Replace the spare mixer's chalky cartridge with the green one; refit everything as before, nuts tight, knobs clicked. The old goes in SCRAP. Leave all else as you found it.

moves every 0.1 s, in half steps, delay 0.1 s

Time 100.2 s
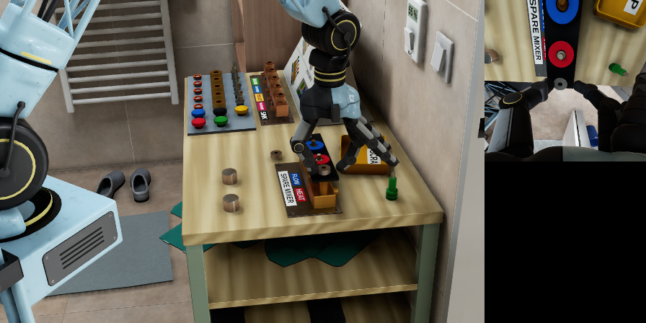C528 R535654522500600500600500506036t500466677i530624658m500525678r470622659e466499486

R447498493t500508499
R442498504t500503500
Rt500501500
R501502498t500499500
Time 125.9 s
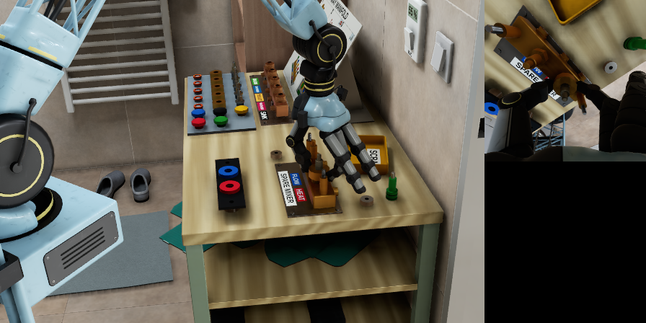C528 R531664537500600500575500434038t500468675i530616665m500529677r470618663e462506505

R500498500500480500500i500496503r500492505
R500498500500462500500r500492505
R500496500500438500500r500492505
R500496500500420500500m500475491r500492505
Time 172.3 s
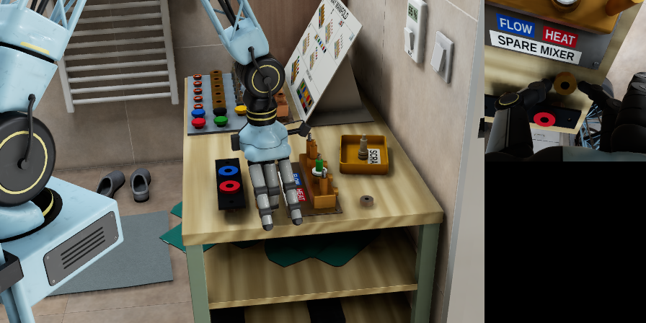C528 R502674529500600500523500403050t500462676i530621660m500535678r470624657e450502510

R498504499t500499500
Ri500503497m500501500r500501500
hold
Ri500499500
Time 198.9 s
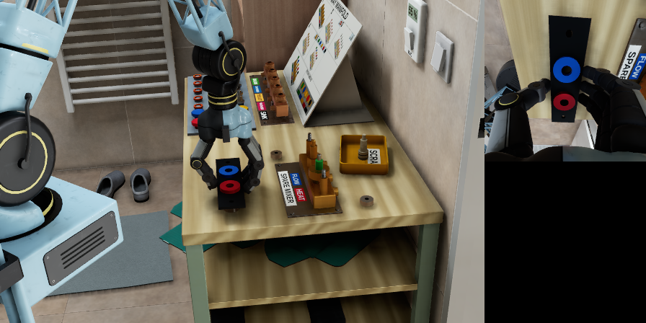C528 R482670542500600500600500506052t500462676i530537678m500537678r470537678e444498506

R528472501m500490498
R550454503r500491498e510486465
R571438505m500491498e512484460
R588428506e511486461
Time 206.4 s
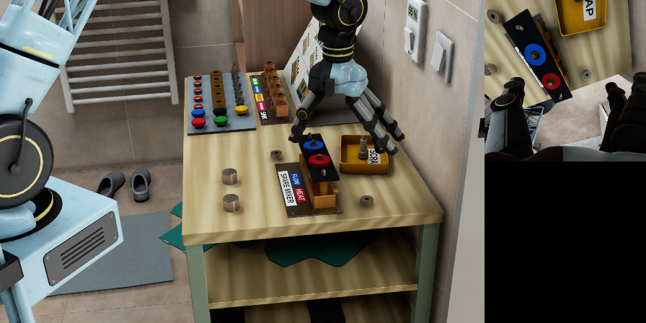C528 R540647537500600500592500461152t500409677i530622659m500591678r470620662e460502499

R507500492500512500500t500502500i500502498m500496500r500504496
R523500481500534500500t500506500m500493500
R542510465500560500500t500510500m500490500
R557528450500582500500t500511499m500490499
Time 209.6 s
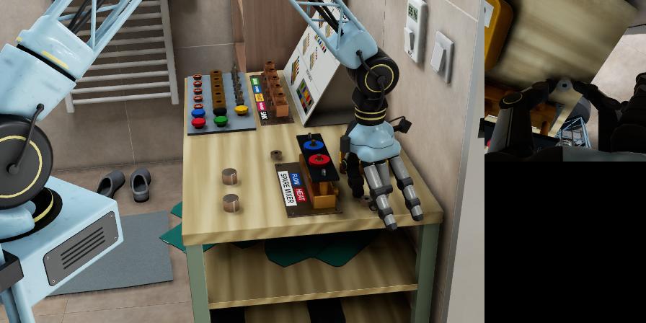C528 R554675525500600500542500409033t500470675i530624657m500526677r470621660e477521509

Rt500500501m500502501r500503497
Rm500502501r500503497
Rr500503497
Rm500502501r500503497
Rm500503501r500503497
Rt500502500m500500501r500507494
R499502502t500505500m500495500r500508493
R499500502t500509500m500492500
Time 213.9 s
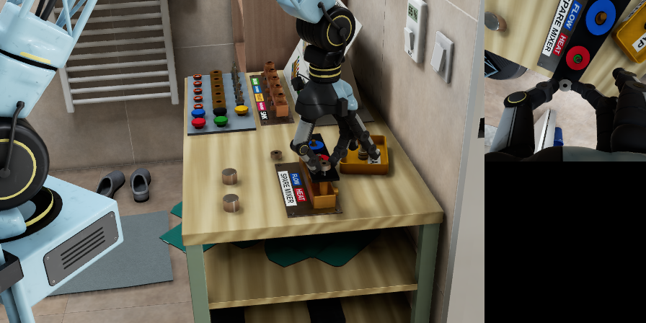C528 R532652524500600500589500547021t500477675i530594677m500521678r470604673e464498485

R502508501
R500504500
hold
hold
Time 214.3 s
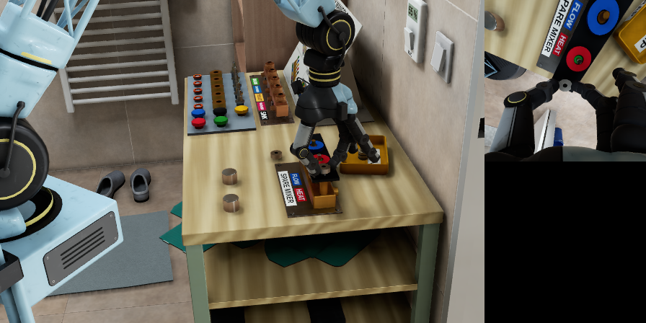C528 R532654524500600500589500547020t500477675i530594677m500520677r470604673e465498486

R501502498500518500500
R501502498500540500500
R501502498500568500500
R498502499500588500500
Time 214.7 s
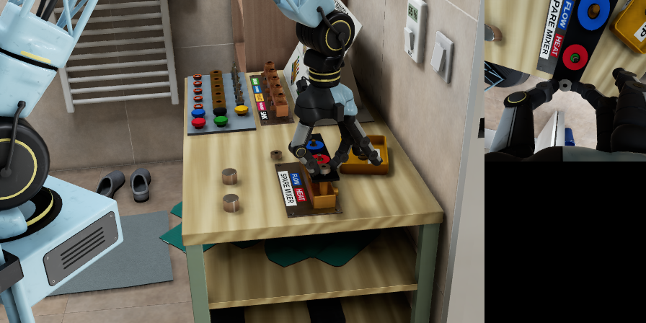C528 R532654524500600500596500529020t500477675i530594677m500520677r470604673e464498487

R498500499500598500500
R498500499500602500500
R500502500500602500500
R500500500500594500500e483506532
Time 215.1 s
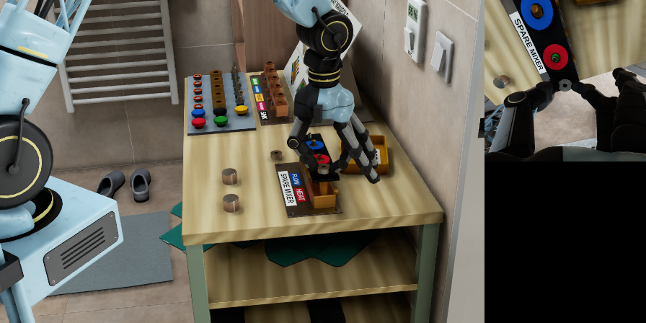C528 R532654524500600501592500460020t500477675i530594677m500520677r470604673e459499494

R500500500500558500500
R500500500500522500500
hold
hold
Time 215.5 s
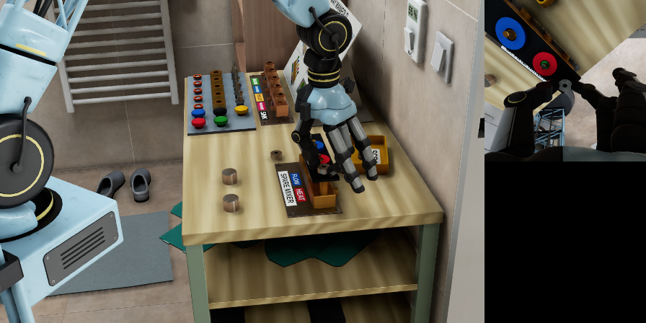C528 R532654524500600500572500431020t500477675i530594677m500520677r470604673e457499498

Rt500508497m500488496r500503498
Rt500503499m500496499r500501499
Rt500499500m500501500r500501500
R500500500500494500500
R500500500500458500500t500499500
R501500498500420500500t500499500m500501500r500501499
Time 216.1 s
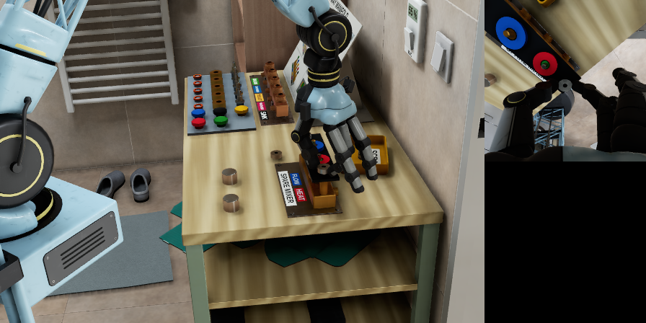C528 R532654524500600500573500432024t500475676i530594677m500522678r470603674e457499498

R501498498500400500500t500497500i500504498m500503500r500502499
R503498499500396500500t500497500r500501500
R501500509500420500500
R498500521500462500500t500499500i500511494r500508495
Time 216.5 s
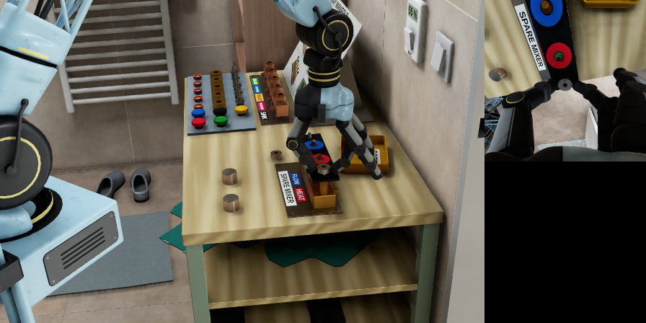C528 R532654524500600500599500490028t500473676i530597676m500524678r470606672e461498491

R491500529i500517490m500501500r500513490
R483500526i500516490r500513490
R486500498i500516489r500512490
R492500467i500512491r500509493
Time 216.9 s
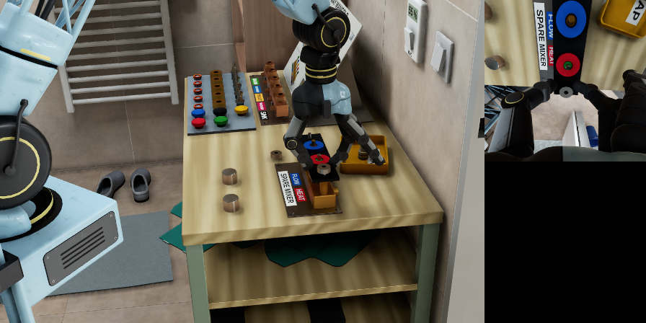C528 R530654529500600500600500507031t500472676i530611667m500526678r470615665e461499492

R487500443i500509493r500506495
R471500434i500505496
R489500452m500494499
R539500488m500492498
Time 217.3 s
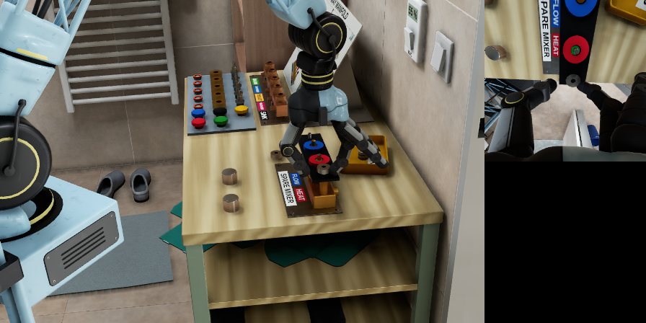C528 R527654519500600501600500506037t500472676i530623658m500532679r470624658e459496487

R561502525m500497500
R538502550499500502500m500499500r500501499
R516498561m500501500
R529498568m500501500
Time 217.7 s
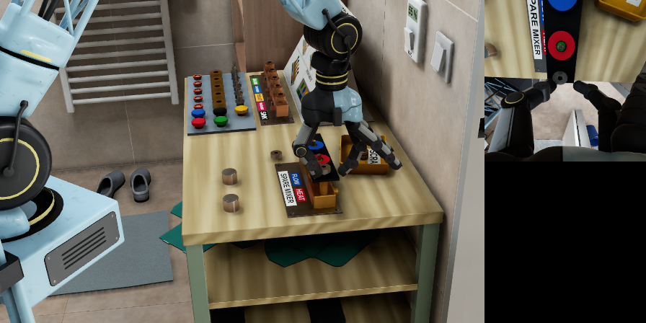C528 R535654522499600500600501506033t500470676i530624657m500525678r470624657e464499489

R513500547t500506499
R463500511t500510498
R440498473
R461498452t500503499
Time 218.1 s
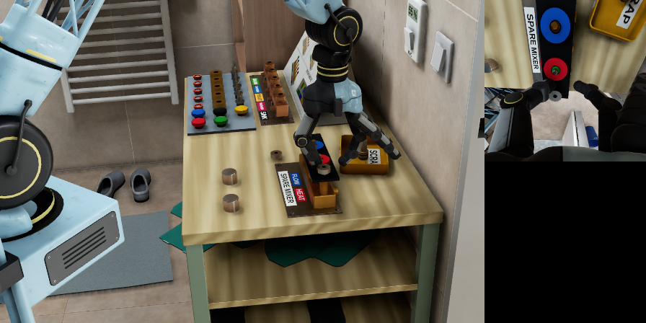C528 R534654530499600500600501507032t500471676i530624657m500526678r470625657e463501493

R482502439t500499500i500500499
R472502432
R488498454i500501499m500494499
R539498490i500505496m500492499
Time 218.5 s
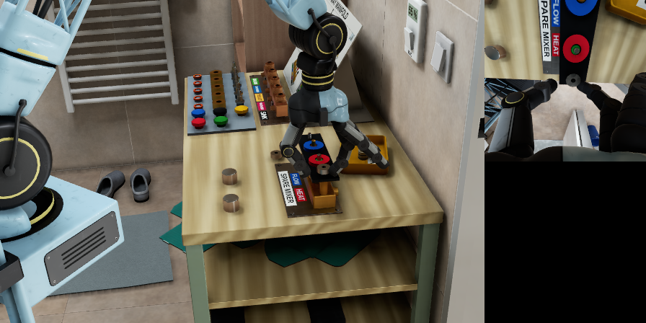C528 R527654519500600501600500506036t500473675i530622660m500532679r470625657e460496487

R563502526i500505496m500497500
R539504548i500503497m500499500
R517500563m500501500
R529498568t500502500
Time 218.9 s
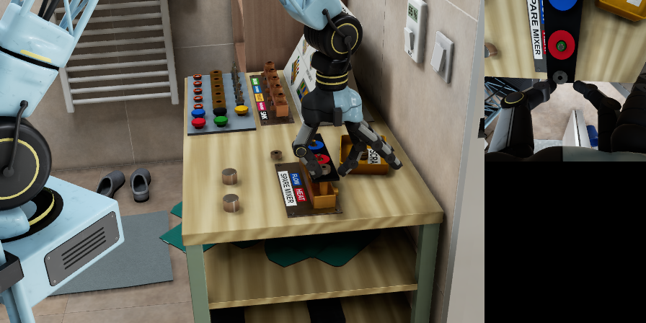C528 R535654522499600500600501506032t500470676i530625657m500525678r470625657e464499489

R513500547t500506499i500503497
R463500511t500509498
R440496473t500507499
R461498452t500503500
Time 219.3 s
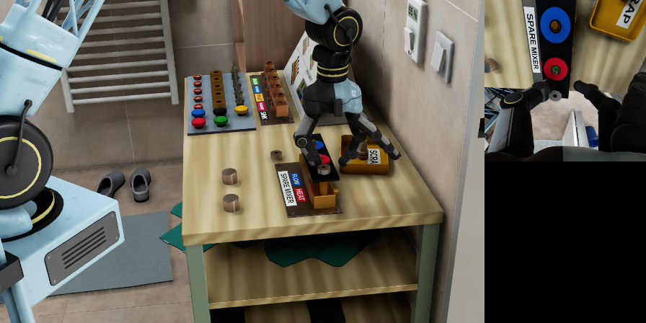C528 R534654530499600500600501506033t500470676i530622659m500526678r470625657e463501493

R482502439t500500501
R471502434t500499500
R488498454m500493499
R539498488t500499500m500492498
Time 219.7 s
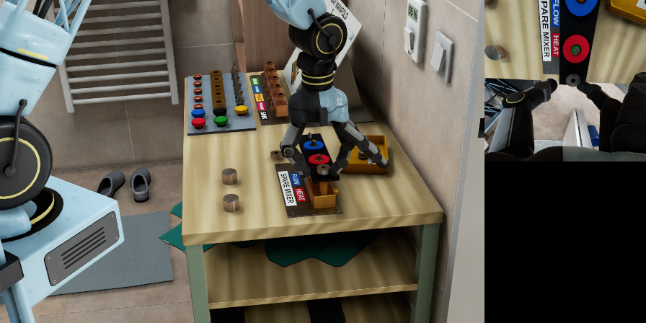C528 R527654519500600501600500506036t500473676i530623659m500532679r470625657e459496487

R564502524m500497499
R539504548m500500499
R517500563m500501500
R529498568
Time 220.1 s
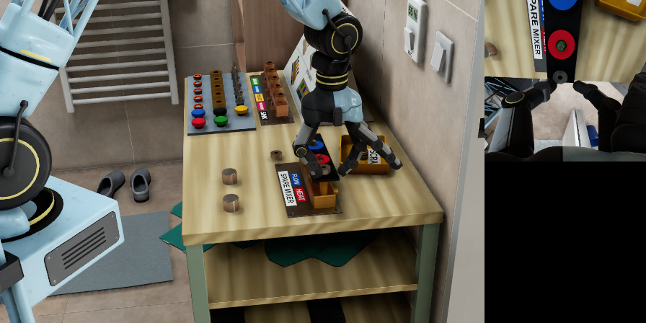C528 R535654521499600500600501507032t500470676i530623659m500525678r470625657e464499489

R513500548
R463500511t500509498
R440498473t500507498
R461500452t500503499
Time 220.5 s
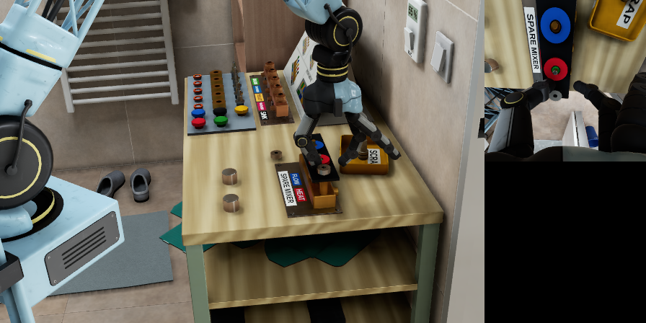C528 R534654530499600500600501506033t500470676i530623659m500526678r470625657e463501494

R482502439t500500499
R472500432t500499500
R488496454m500493499
R541500491i500503497m500492499
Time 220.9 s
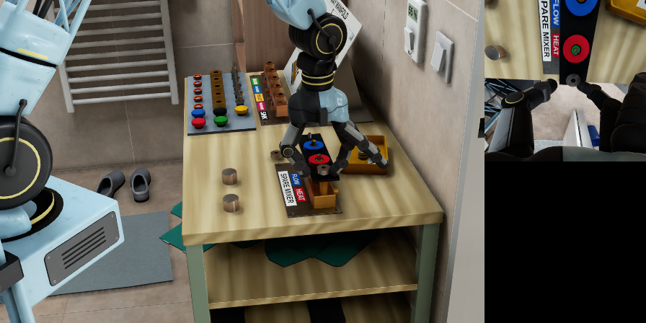C528 R527654519500600501600500506036t500473675i530623659m500532679r470625657e459496487

R563504526m500498500
R539506548
R518498561
R529496568
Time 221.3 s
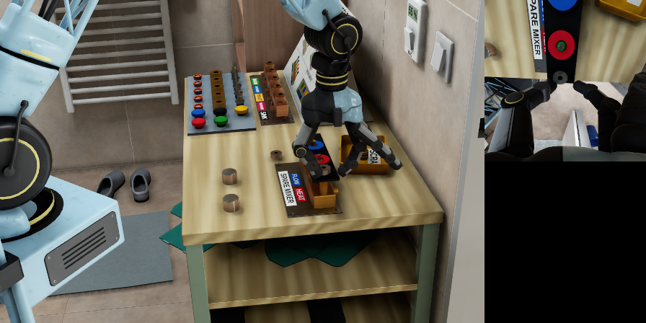C528 R534654522499600500600501507032t500470676i530622659m500525678r470625657e464499489

R513498548t500506499
R463500511t500509499
R439498490t500507499
R462498493t500503500
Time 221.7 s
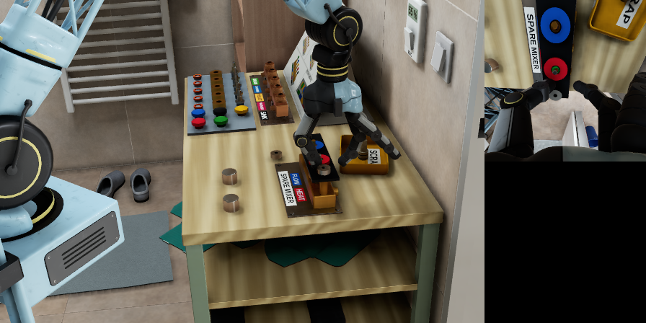C528 R534654530499600500600501506032t500470676i530622659m500526678r470625657e463501494

Rt500499500
hold
hold
R500500483t500499500
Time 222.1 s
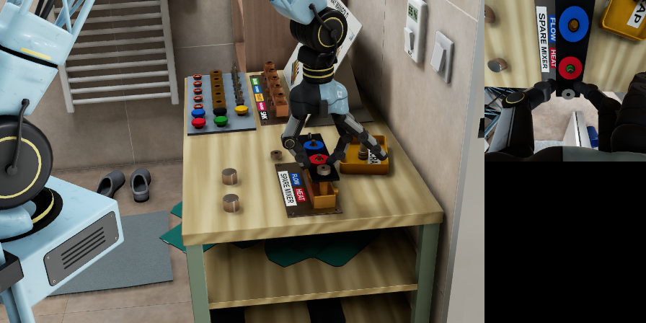C528 R529654530500600500600500506030t500472676i530622659m500526678r470625657e460499493

R500504459
R488502439
R471498434e489478459
R490496455
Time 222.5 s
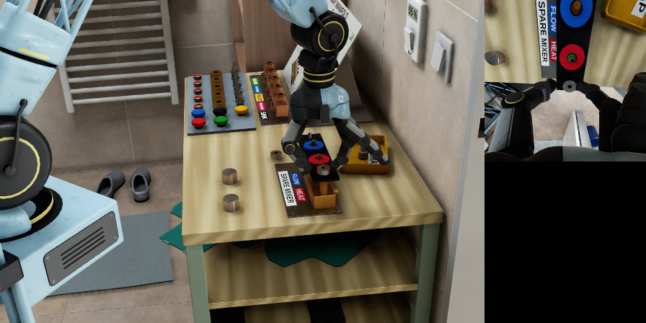C528 R529654523500600501600500507037t500471676i530622659m500532679r470625657e460497490

R539498490m500492498
R558502526m500497499
R538506550m500499500
R518500561m500501500
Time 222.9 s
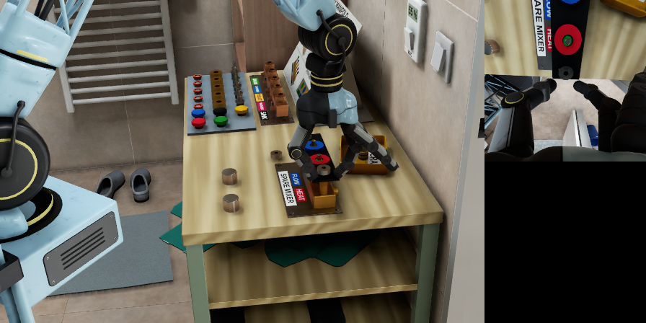C528 R534654519500600501600500506031t500471676i530622659m500525678r470625657e463498487

R528498568
R513498548t500507499
R463498511t500510498
R440498473t500508498
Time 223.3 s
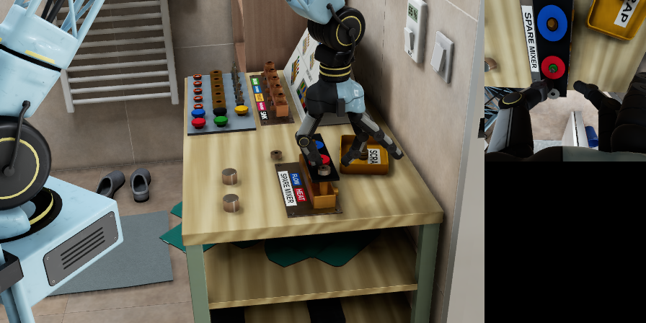C528 R537655531499600500600501507036t500467677i530622659m500526678r470625657e465502493

R461502452t500503499
R482504439t500499500
R472500432
R488496454m500494499
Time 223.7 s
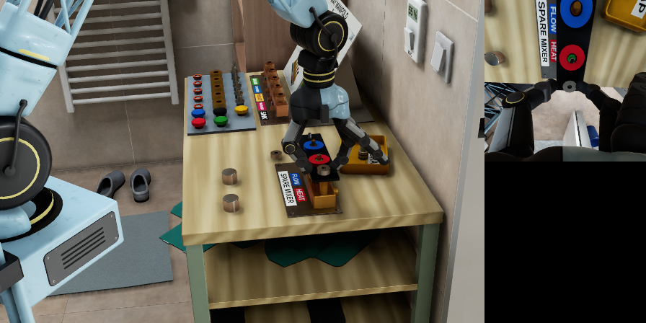C528 R529655523500600501600500507035t500474675i530622659m500532679r470625657e461497489

R539498490m500492499
R563502526m500497500
R539506548m500499500
R517500563m500501500
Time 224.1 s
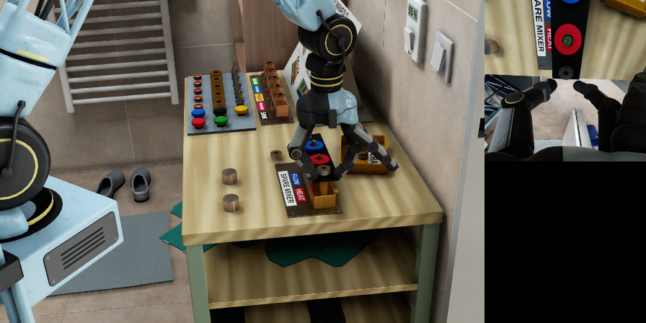C528 R534654519500600501600500506030t500472676i530622659m500525678r470625657e463498487

R529498568
R513498547t500506499
R463500511t500509498
R439498475t500507499
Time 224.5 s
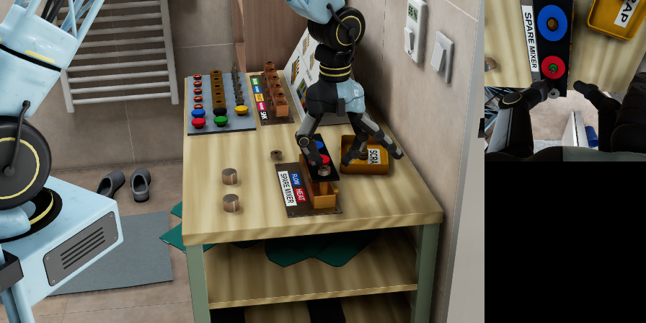C528 R537654531499600500600501507035t500468676i530622659m500526678r470625657e465502493

R461502452t500502500
R482504439
R472500432t500498501
R488496454t500499500m500494499
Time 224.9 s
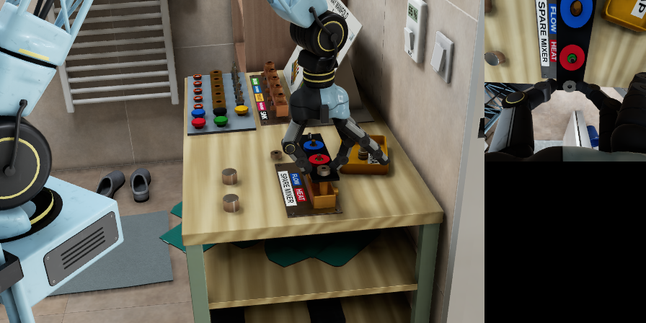C528 R529655523500600501600500507035t500473676i530622659m500532679r470625657e460497489

R539496490t500499500m500492498
R563504526m500497500
R539508548m500499500
R518502561m500501500
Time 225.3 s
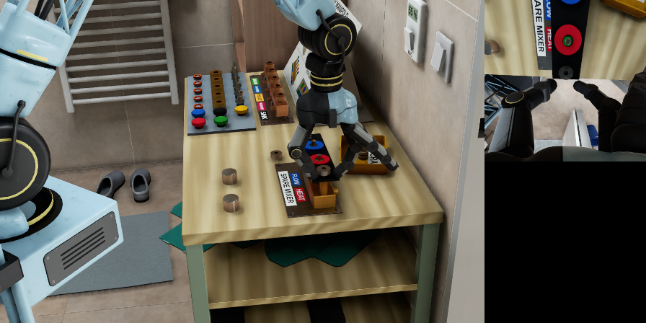C528 R534654519500600501600500506030t500472676i530622659m500525678r470625657e463498488

R529496568
R513496547t500506499
R463498511t500509498
R440498473t500507498
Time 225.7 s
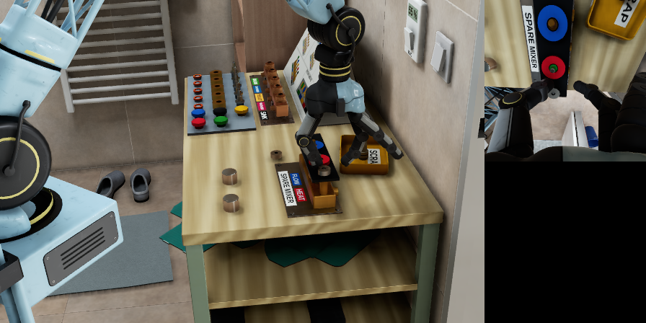C528 R537654531499600500600501507035t500468677i530622659m500526678r470625657e465502494

R461504452t500502499
R482506439
R471500434t500498501m500498500
R490494455m500493500
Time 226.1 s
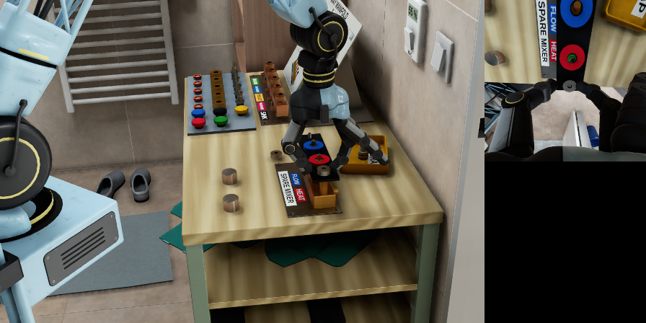C528 R529655523500600501600500507036t500473675i530622659m500532679r470625657e460497489

R539496490m500492499
R563504526m500497499
R539508548
R518502561m500501500
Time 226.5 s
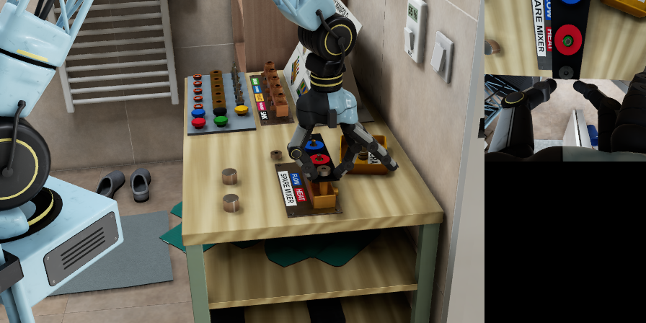C528 R534654519500600501600500506030t500472676i530622659m500525678r470625657e463498488

R529496566
R513496548t500506499
R464498513t500510497
R439500475t500507498
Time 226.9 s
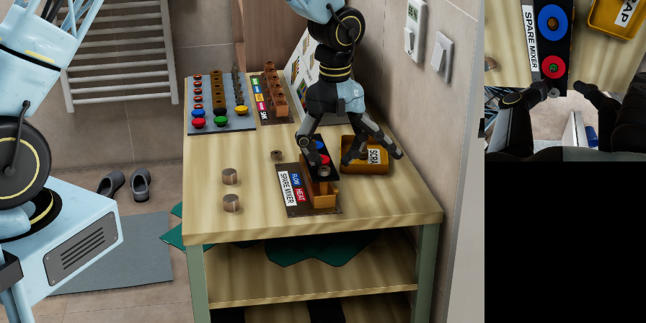C528 R537654531499600500600501507035t500467677i530622659m500526678r470625657e465502494

R462502450t500503499
R483504437t500500501
R472500432t500499501
R482494454m500494499
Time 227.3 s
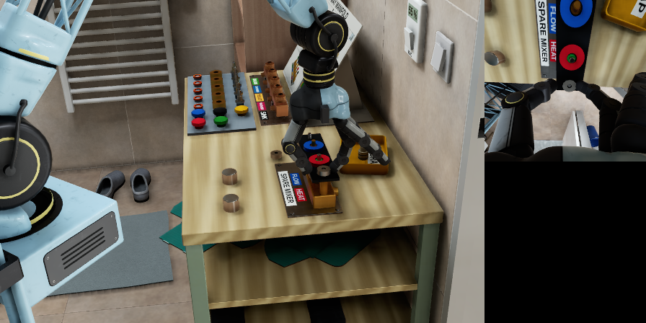C528 R529655523500600501600500507036t500473675i530622659m500532679r470625657e460497489

R521496487m500493498
R543502517m500498500
R528504533
R507500535
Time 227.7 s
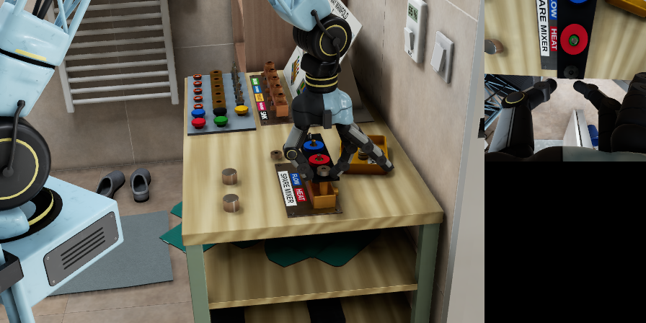C528 R531654518500600501600500506031t500472676i530622659m500526678r470625657e461497487

R500500526
R501502513
R500500504
hold
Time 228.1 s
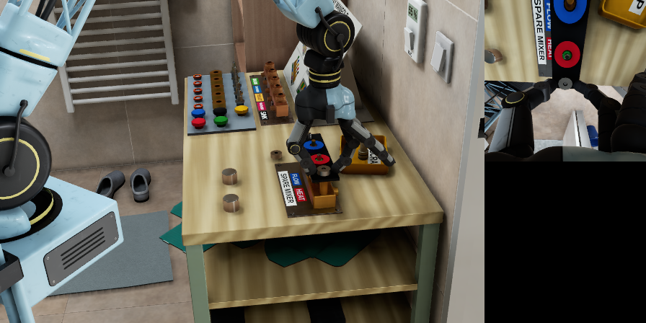C528 R532654524500600500600500507031t500472676i530622659m500526678r470625657e462499490

hold
Rt500501500i500502498m500499500
Rt500504500m500495500
Rt500502499m500497499
R500500500500502500500t500506498i500501499m500491497r500496503
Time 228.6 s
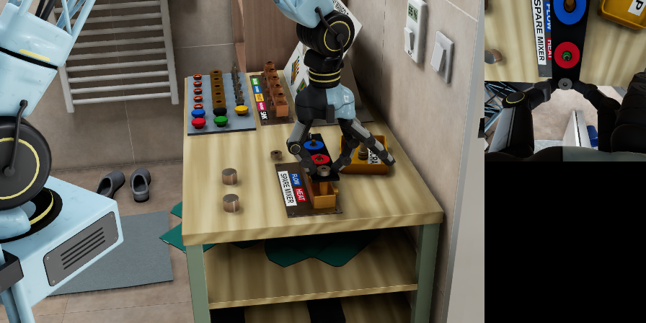C528 R532654524500600500600500506027t500473676i530621660m500524678r470625657e462499490

Rt500503500i500503497m500499500r500500501
R500500500500502500500t500503499m500496499
R500500500500504500500t500506498i500501499m500489497r500496503
R500500500500518500500t500510496i500496503m500482493r500492506
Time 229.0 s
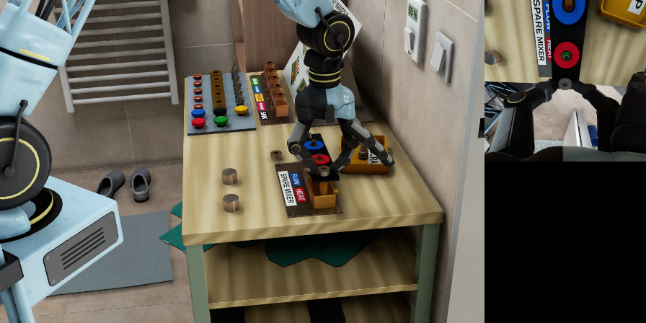C528 R532654524500600500600500505024t500475676i530620661m500523678r470624657e462499490

R500500500500534500500t500511496i500493505
R499500502500544500500i500493506r500492506
R499500502500544500500i500496503m500485495r500492505
R500500500500530500500i500498501r500492505
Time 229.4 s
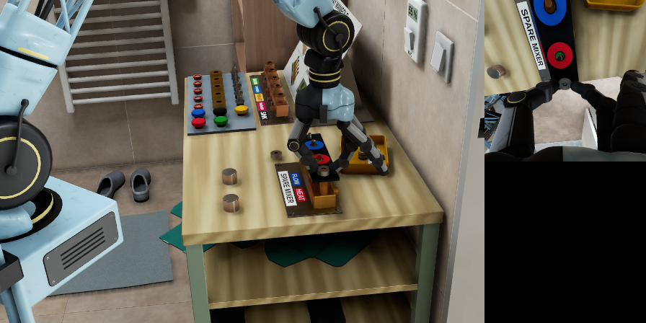C528 R532654524500600500598500481019t500477675i530611669m500520677r470615664e461499493

Rt500506498i500499501m500490497r500492505
R498502499t500502500i500501499m500496499r500496503
hold
Ri500504497r500501500
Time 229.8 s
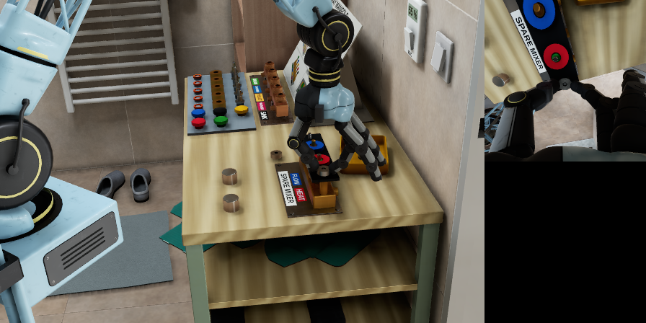C528 R532654524500600501596500472019t500478675i530610669m500520677r470607670e460499494

Ri500503498r500503499
Rt500502500i500501499m500496499
Rt500501500i500499501m500499500r500499500
Rt500499500i500498502m500501500r500497501
hold
